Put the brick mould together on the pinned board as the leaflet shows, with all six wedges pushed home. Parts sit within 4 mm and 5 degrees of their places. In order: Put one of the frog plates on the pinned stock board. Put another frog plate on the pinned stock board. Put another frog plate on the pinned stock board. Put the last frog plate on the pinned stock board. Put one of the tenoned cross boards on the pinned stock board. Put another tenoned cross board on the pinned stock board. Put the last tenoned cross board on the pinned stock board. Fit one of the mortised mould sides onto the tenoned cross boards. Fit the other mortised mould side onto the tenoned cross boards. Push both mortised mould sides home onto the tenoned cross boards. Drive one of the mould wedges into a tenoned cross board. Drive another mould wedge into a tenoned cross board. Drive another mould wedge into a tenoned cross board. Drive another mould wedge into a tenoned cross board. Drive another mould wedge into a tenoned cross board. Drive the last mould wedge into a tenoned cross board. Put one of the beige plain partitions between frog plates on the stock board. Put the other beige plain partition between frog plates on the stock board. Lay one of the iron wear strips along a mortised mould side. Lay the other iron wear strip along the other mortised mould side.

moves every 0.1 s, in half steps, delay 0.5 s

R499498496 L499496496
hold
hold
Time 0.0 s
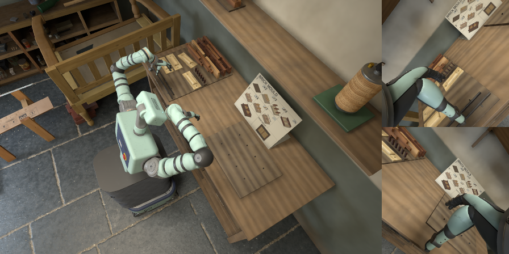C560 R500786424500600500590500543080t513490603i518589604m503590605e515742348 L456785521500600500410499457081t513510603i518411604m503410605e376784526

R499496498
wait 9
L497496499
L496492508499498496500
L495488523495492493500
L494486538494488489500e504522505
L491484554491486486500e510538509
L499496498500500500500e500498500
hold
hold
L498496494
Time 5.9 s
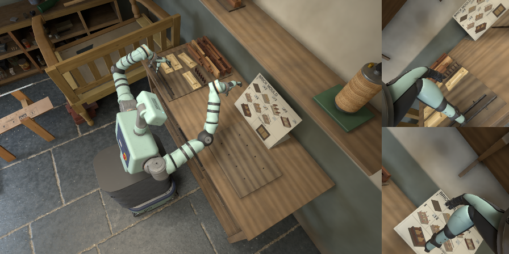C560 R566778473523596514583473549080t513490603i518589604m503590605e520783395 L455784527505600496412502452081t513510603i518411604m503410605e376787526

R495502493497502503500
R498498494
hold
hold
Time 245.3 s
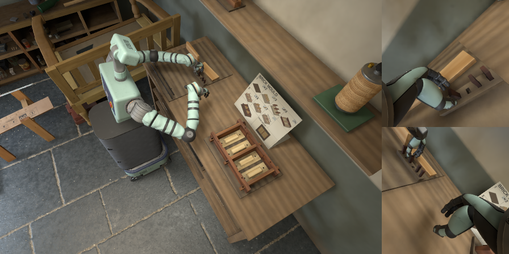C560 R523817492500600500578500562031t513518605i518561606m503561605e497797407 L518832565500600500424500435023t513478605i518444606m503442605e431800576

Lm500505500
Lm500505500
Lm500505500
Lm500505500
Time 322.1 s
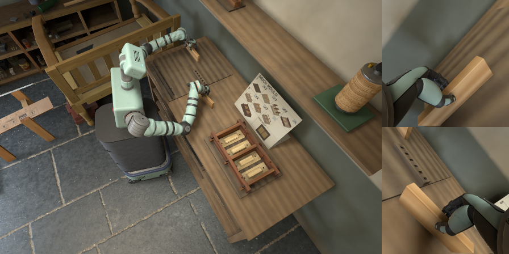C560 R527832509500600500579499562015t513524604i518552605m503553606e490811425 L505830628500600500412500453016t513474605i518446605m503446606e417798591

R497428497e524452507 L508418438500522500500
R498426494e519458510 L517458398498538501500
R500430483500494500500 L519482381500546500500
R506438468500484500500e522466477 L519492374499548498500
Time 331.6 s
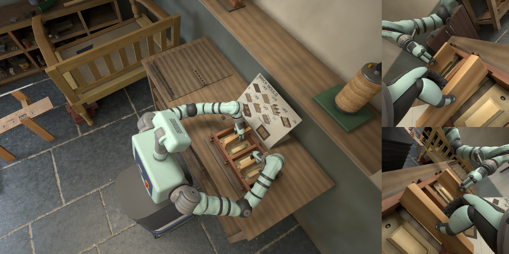C560 R594813373500600500452500588016t512524604i517552605m503552606e567800303 L574811412501600502456498590016t513475605i517446605m504447605e501794450

hold
L496494499
hold
Lt502490497
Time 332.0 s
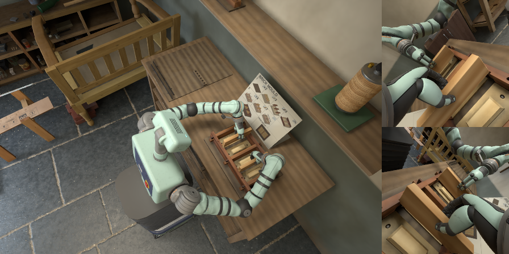C560 R594813373500600500452500588016t512524604i517552605m503552606e567800303 L573810412502600502460499592016t513475605i517446605m504447605e501794450

hold
L496500499501500497500
L496502499502500495500
L496504499501500496500
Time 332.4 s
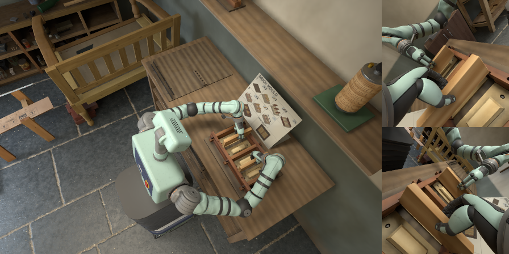C560 R594813373500600500452500588016t512524604i517552605m503552606e567800303 L573810412502600502460499592016t513475605i517446605m504447605e501794451

L496504499
L494502500
L494502500498500501500
L497504499499500503500
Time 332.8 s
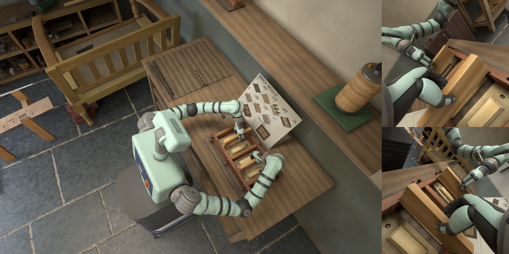C560 R594813373500600500452500588016t512524604i517552605m503552606e567800303 L573811412503600503460499592016t514475605i517446605m504447605e501795451

L498508501499500504500
L498504501499500503500
Rt501510497
hold
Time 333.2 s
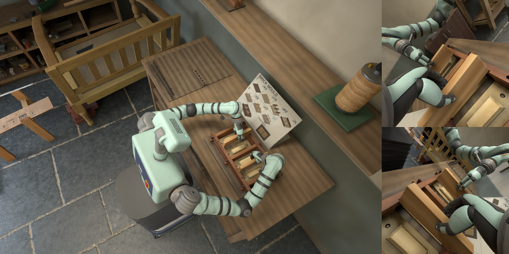C560 R594813373500600500452500588016t512524604i517552605m503552606e567800303 L573812412504600503460499592016t514475605i517446605m504447605e500796451

hold
hold
L498488501
L500480500499500503500
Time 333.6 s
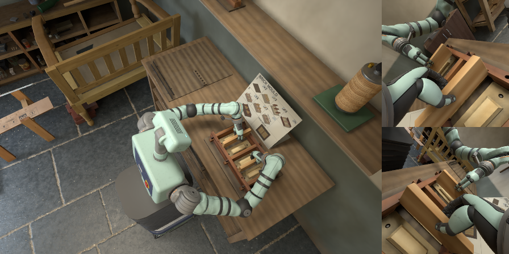C560 R594813373500600500452500588016t512524604i517552605m503552606e567800303 L573814412502600501460499592016t514475605i518446605m504447605e500797450

L501476502498500505500
L498476501498502505500
L498484501
hold
Lt500490497
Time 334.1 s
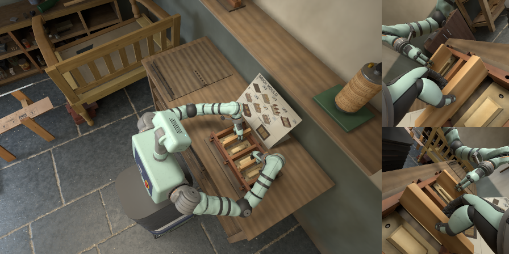C560 R594813373500600500452500588016t512524604i517552605m503552606e567800303 L573813412502600501460499592016t514475605i518446605m504447605e501795450

hold
hold
L496498499502502495500
L494502500503504490500
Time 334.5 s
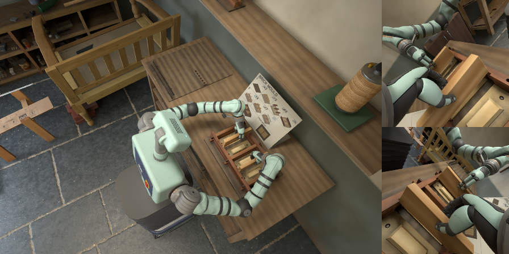C560 R594813373500600500452500588016t512524604i517552605m503552606e567800303 L574809413499600500461500592016t514475605i518446605m504447605e502792450

L494506500
L496508499
L495506498
L495502498
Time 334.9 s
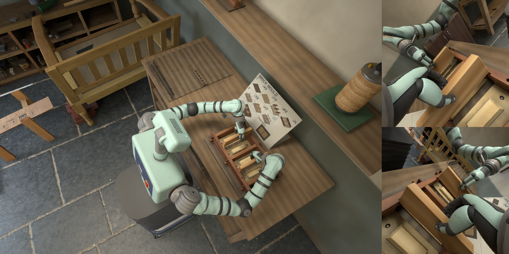C560 R594813373500600500452500588016t512524604i517552605m503552606e567800303 L574810413499600500461499592016t514475605i518446605m504447605e502793450

L496504499499500503500
L498508501
L498504501499500503500
hold
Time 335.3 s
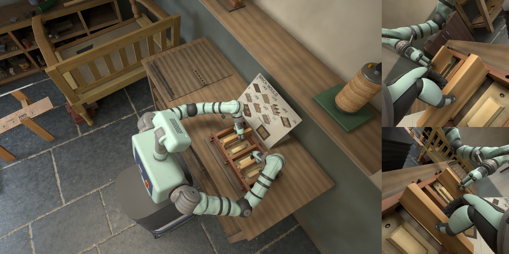C560 R594813373500600500452500588016t512524604i517552605m503552606e567800303 L573812412503600501463500593016t514475605i518446605m504447605e501795450

hold
hold
hold
R496516501 L498516501
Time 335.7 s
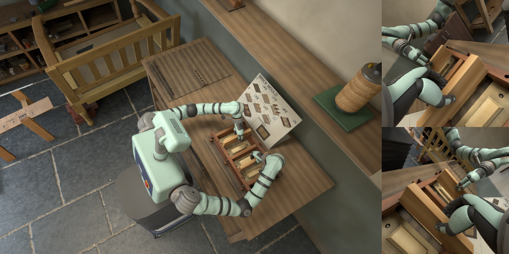C560 R594813373500600500452500588016t512524604i517552605m503552606e567800303 L573814412501600501463500593016t513475605i518446605m504447605e501796450

R496536501 L498536501
R498542501498500501500 L498544501
R498540501 L498542501501500497500
R496532501 L496534499
R496524499e489520512 L496522499
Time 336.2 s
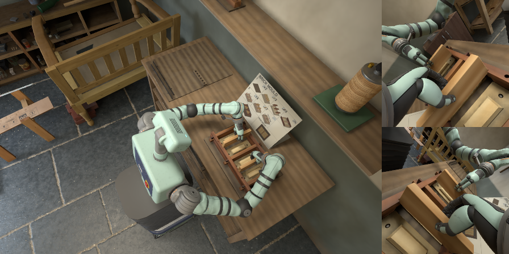C560 R594815373500600500452500587015t512524604i517552605m503552606e566801303 L573816412501600500463500593016t513475604i518446605m504447605e501797450

R497518499 L496518499
R497514499 L497514499
R498506501 L498508501
hold
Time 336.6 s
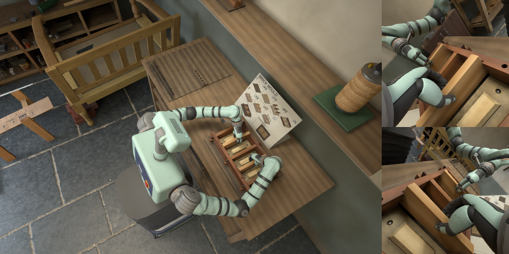C560 R594824373500600499452501587015t513524604i517552605m503552606e564806304 L574825412501600501463500593016t514475604i518446605m504447605e499802448

hold
hold
Lt499490498
hold
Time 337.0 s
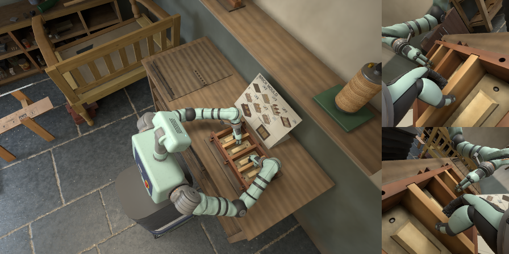C560 R594828373500600499452501587015t513524604i517552605m503552605e562809304 L574829412501600501463500593016t514475604i518446605m504447605e498804447

hold
R496498499t500505499i500497499m500498499 Lt500495499i500503499m500502499
Rt500501500i500499500m500499500 Lt501500500i500501500m500501500
Rt500499500i500501500m500501500 Lt500501500i500499500m500499500
Rt500499500i500502500m500502500 Lt500502500i500498500m500498500
Rt500498500i500503500m500503500 Li500497500m500497500
R498496501t500498500i500503500m500503500 Lt500503499i500497500m500497500
Rt500494500i500507500m500508500 Lt500506499i500494500m500493500
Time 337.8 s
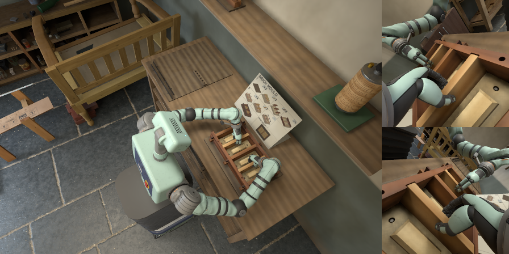C560 R594828373500600499452501587016t513523604i517552605m503552605e562809304 L574829412501600501463500593016t513475605i518446605m504447605e498804448

Rt500495500 Li500496500
Rt500497500 Li500497500
hold
Lt499500500i500499500
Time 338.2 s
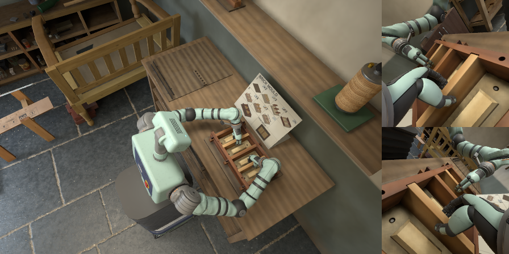C560 R594828373500600499452501587021t512521605i517555605m503555606e562809304 L574829412501600501463500593021t513478605i518443605m504444605e498804447

Ri501501500
hold
hold
hold
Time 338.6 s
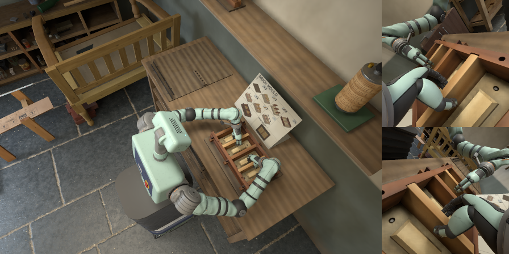C560 R594828373500600499452501587032t512517604i518561605m503562606e562809304 L574829412501600501463500593032t513483604i518439605m504439605e498804448

hold
R498484501 L496480501
R498462501 L496448501e511480502
R495448493500508500500 L486436520500490500500
R492446484500520500500 L464448555500472500500
R489456474500532500500 L445468585498458501500
R486474467500542500500 L436486601498450501500
R487486462500548500500e480518450 L436496607498446501500e410520564
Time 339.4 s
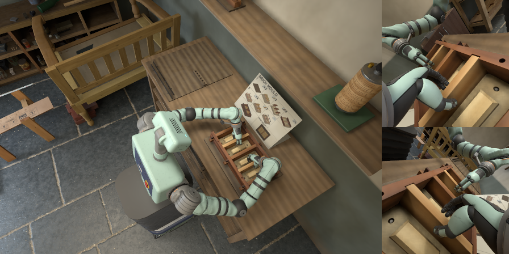C560 R594824373500600499452501588032t512517604i518562605m503562606e563807304 L573824413501600501463500593032t512483604i518438605m504439605e499802448

R489490462500550500500 L435498605498446501500e410516553
R490492461502550499500 L435498605500446500500e409508549
R490492459500548500500 L436498607500446500500e411502542
R488490460500548500500 L436498607499446503500e415498534
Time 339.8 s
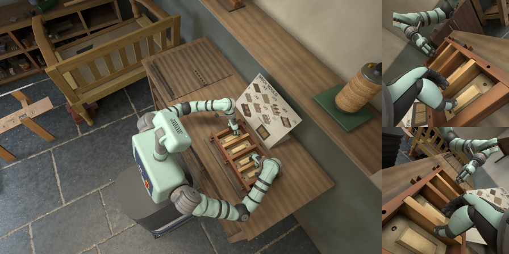C560 R593816368500600499473501596032t512517604i518562605m503562606e563805295 L564817429501600501438500578032t512483604i518438605m504439605e486803463

R488490460500550500500 L435498605499448503500e416492527
R489492462500548500500 L437498603500448500500e421490522
R489490463500544500500 L439498602500446500500e426488518
R491492467501540502500 L443498597501450502500e436488512
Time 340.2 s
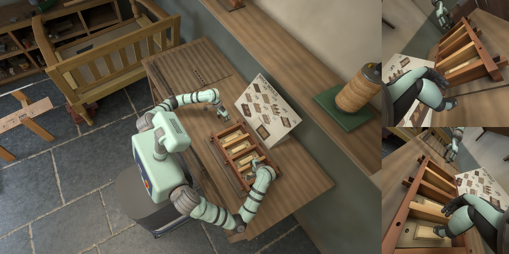C560 R591815359500600499511501599032t512517604i518562605m503562606e559808283 L550817453502600501411501546032t512483604i518438605m504439605e465805474

R493494473500534500500 L450498586501458502500e450488507
R492494477500528500500 L459498570501464502500e463490504
R493494481500522500500 L467498552500472500500
R495494487500514500500 L480498533500484500500
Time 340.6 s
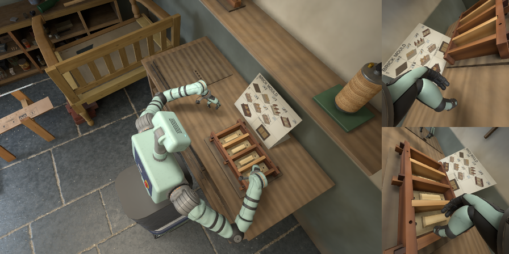C560 R588813351500600500546500589032t512517604i518562605m503562606e554807272 L536817476501600500400501507032t512483604i518438605m504439605e446803479

L490496514
R499498498 L496498501501498502500
hold
hold
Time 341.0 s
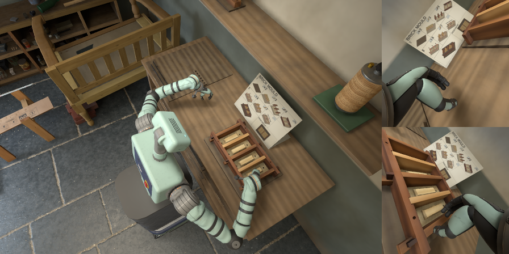C560 R587812346500600500565500576032t512517604i518562605m503562606e552805267 L526817492500600500402500479032t512483604i518438605m504439605e436801480

L499496498
hold
hold
hold
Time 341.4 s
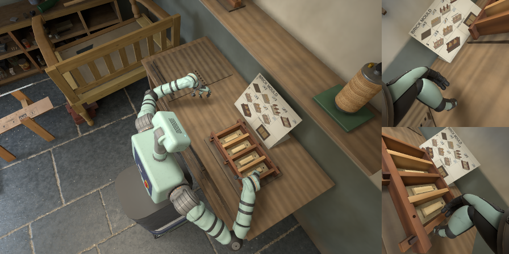C560 R587812345500600500566500575032t512517604i518562605m503562606e552804266 L525817494500600500403500476032t512483604i518438605m504439605e435800480

hold
R499498496 L499496496
L501496496
hold
R499498498 L499498498
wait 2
B500503502
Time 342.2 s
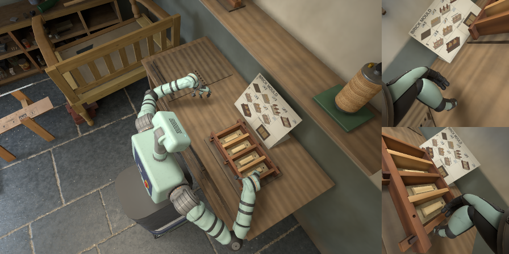C560 R587812345500600500566500575032t512517604i518562605m503562606e552804266 L526817493500600500403500476032t512483604i518438605m504439605e435800480

B500511506
B500523512
L494500506499500498500 B499536519
B498546525
B498554529
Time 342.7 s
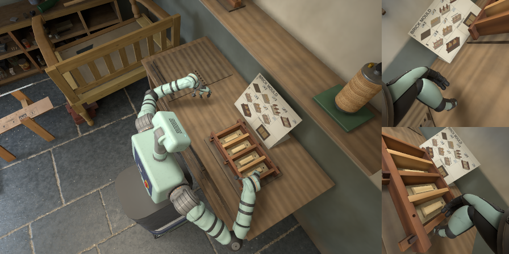C560 R587812345500600500566500575032t512517604i518562605m503562606e552804266 L525817494499600500403499476032t512483604i518438605m504439605e435800481

L494498502 B498559532
B498562534
B497563534
B497561533
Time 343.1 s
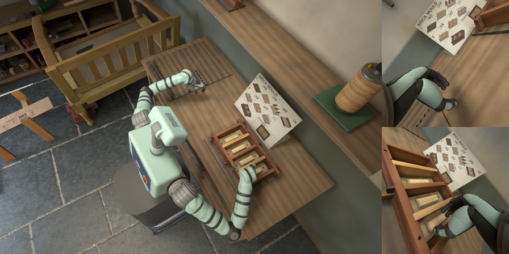C560 R580813365500600500562500579032t512517604i518562605m503562606e549804285 L510817510500600500404500471032t512483604i518438605m504439605e420801492

B498555530
B499548527
B499539522
B499529516
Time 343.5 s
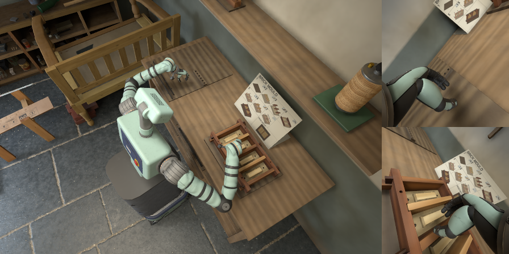C560 R563812401500600500554500584032t512517604i518562605m503562606e540804318 L479817538500600500408500461032t512483604i518438605m504439605e392800511

B499517509
hold
hold
hold
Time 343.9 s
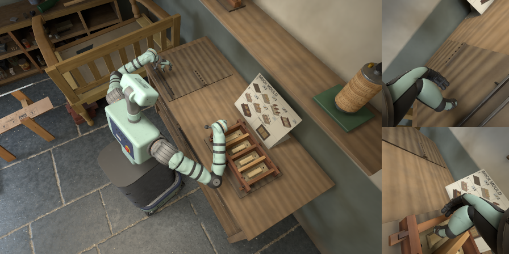C560 R547812430500600500546500589032t512517604i518562605m503562606e532804344 L451818559500600499411500454032t512483604i518438605m504439605e367800524

hold
hold
hold
hold
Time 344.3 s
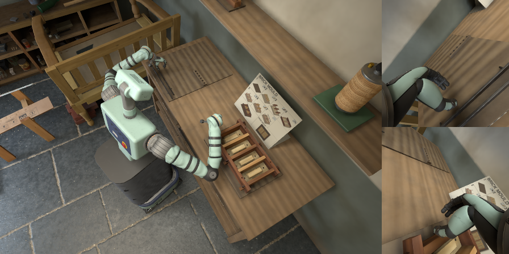C560 R543812434500600500545500589032t512517604i518562605m503562606e529804349 L446817562500600500412500452032t512483604i518438605m504439605e362800527

hold
L499522498t500499500i500501500m499501500
L497548499t500495500i500504500m499505500
L496560499
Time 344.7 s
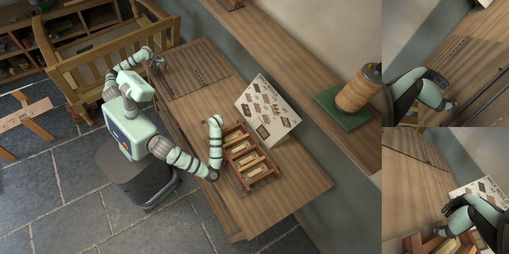C560 R543812434500600500545500589032t512517604i518562605m503562606e529804349 L446817562500600500412500452032t512483604i518438605m504439605e362800527

L496558499i500504500m500504500
L496548499i500501500m500501500
L497536499t501494499i500504499m500502499
L497518499t500501500i501500500m501500500
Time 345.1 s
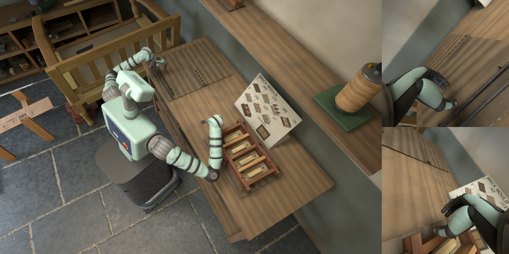C560 R544812434500600500545500589032t512517604i518562605m503562606e529804349 L446823562500600500412500452030t512482604i518439605m503440605e362804525

Lt500497500i500503500m500502500
L499496498t500502501i500500501m500500501
Lt500498500i500501500
Lt500501500i500499500
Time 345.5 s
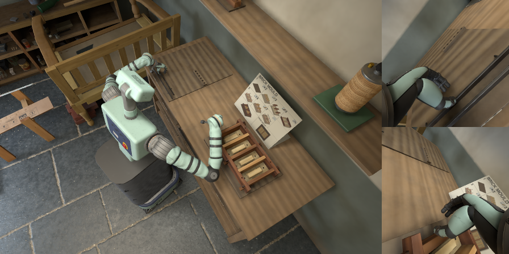C560 R544812434500600500545500589032t512517604i518562605m503562606e529804349 L446834562500600500412500452022t513477604i518443605m503443605e361810522

Lt500501500
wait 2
L499514498e507516491
L499532498
L499534498
L499526498
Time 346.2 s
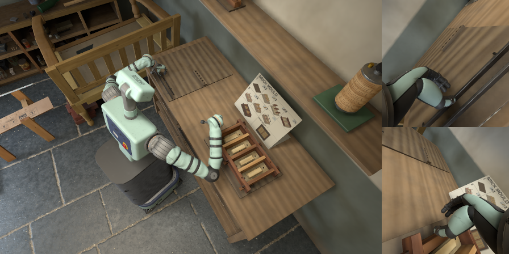C560 R544812434500600500545500589032t512517604i518562605m503562606e529804349 L446835562500600500412500452020t513477604i518444605m503444606e361810521

L499514498
hold
hold
hold
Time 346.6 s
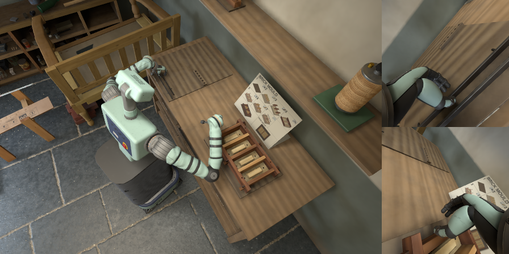C560 R544812434500600500545500589032t512517604i518562605m503562606e529804349 L446841562500600500412500452021t513477604i518444605m503444606e362813519

hold
Lt500498500i500502500m500503500
Lt500495500i500504500m500506500
Li500504500
Lt500496500i500504500m500506499
Lt500496500i500505500m500506499
Lt500496500m500505500
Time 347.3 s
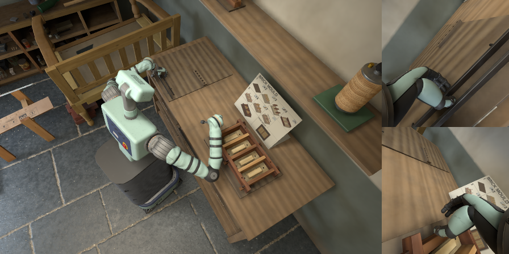C560 R544812434500600500545500589032t512517604i518562605m503562606e529804349 L446843562500600500412500452020t513477604i518444605m503444606e362814518

Lt500496500i500505500m500505500
Lt500496500i500505500m500505500
Lt500501500i500505500m500501500
Li500505500
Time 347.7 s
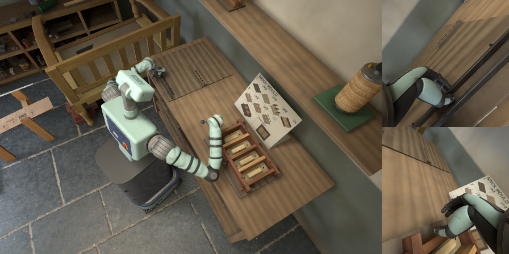C560 R544812434500600500545500589032t512517604i518562605m503562606e529804349 L446843562500600500412500452009t513472604i518449605m503452605e362814518

Lt500495498i500502499m500502499
Lt501489497i499503498m500504498
Lt501486496i499504497
Lm501504498
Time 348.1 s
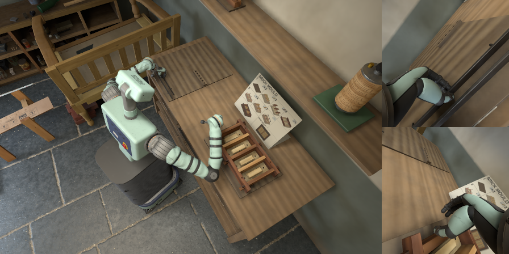C560 R544812434500600500545500589032t512517604i518562605m503562606e529804349 L446843562500600500412500452003t513470605i518454606m503455606e362814518

Li500506498m501505498
Lt501490497
hold
L499494498
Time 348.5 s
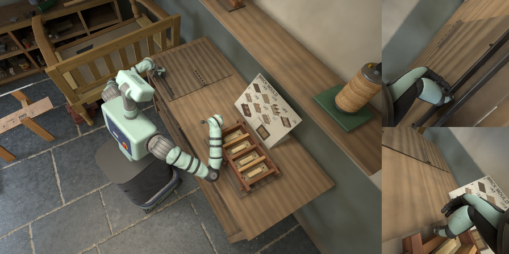C560 R544812434500600500545500589032t512517604i518562605m503562606e529804349 L446843562500600500412500452001t513469604i517455605m503455606e362814518

L499478498
L499460498
L499454498
L497458499
L497472499
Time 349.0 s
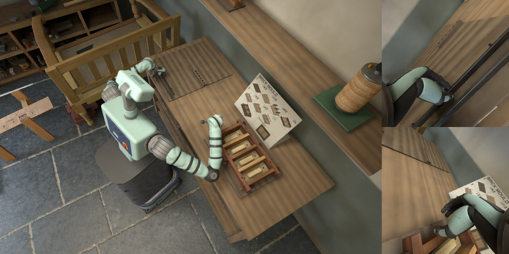C560 R544812434500600500545500589032t512517604i518562605m503562606e529804349 L446843562500600500412500452001t513469605i518455605m504455606e362814518

hold
hold
hold
hold
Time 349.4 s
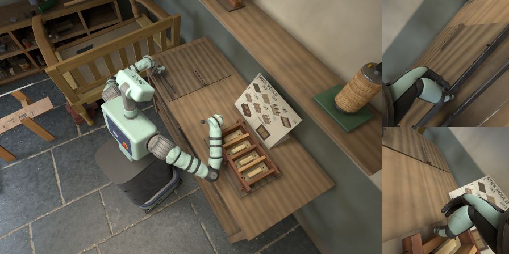C560 R544812434500600500545500589032t512517604i518562605m503562606e529804349 L446836562500600500412500453001t513469605i518455605m504456606e361810521

R500474513 L499466498
R504450530 L501436496498500501500
R505430543 L510424486491496512500e525450536
R500416549 L520426474483494523500
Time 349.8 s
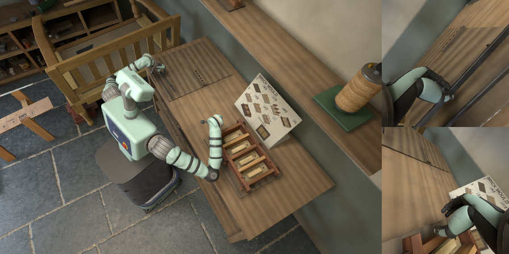C560 R544812434500600500545500589032t512517604i518562605m503562606e529804349 L446834562500600500412500452001t513469605i518455605m504456606e361810521

R490406544e533432563 L532452463474490535500
R478402535e526428556 L536480458468486541500
R463404522e519426542 L537492453467486544500
R454410508e513426530 L535496454467488544500
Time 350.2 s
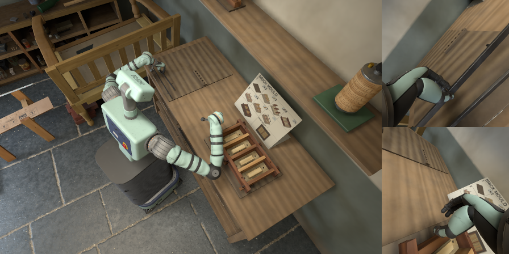C560 R544805439500600500545500589032t512517604i518562605m503562606e535797356 L446826562499600498412498452001t513469605i518455605m504456606e363803526

R455422499e507434519 L530494460471490538500
R458438494e503446514 L526496465477490531500
R466452493 L520496474483492525500
R475464494 L514498480487494517500
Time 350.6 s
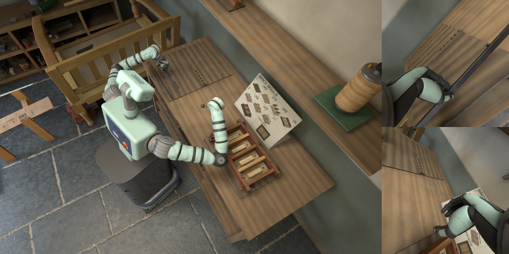C560 R541786448500600499545500589032t512517604i518562605m503562606e541780367 L452819553473593477422465449001t513468605i518455605m504456606e380789534

R486478496 L508496487493498509500
hold
hold
R497498497
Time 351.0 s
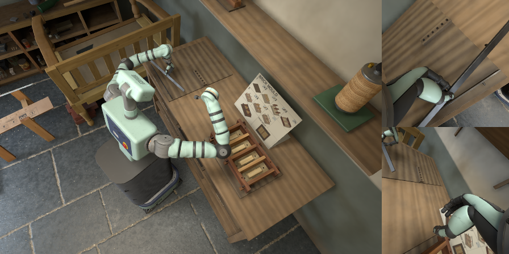C560 R532770449500600500545500589032t512517604i518562605m503562606e542766370 L458818545452576456440435454000t513468605i518455606m504456606e395781535

hold
hold
hold
B500498500
